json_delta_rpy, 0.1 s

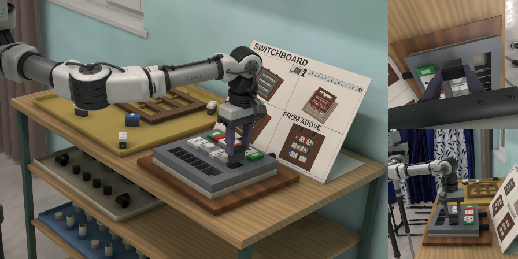R 597 -536 115, 0 1 -100, -99 11 0, 43. Base. Camera -545 -1455 818, 66 62 -41, 70 -71 5

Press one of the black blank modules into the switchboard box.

{"arm": {"position": {"x": 0.3, "y": 0.0, "z": -6.0}, "grip": 0.31}}
